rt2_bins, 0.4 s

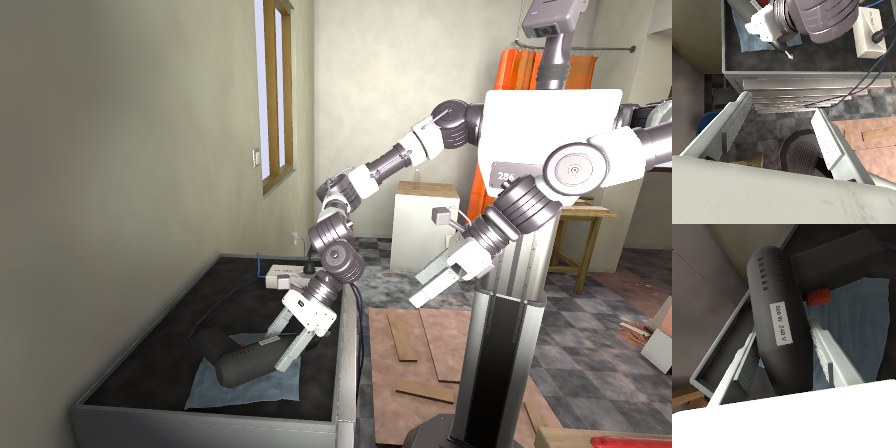R 638 -378 1011, 62 -33 -71, -41 -91 7, 60. L 495 -146 1159, 11 -63 -77, -98 -18 0, 80. Camera 1059 -3 1463, -83 -47 -31, -50 87 2

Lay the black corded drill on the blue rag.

0 136 119 114 128 128 128 129 128 128 128 128 128 128 58
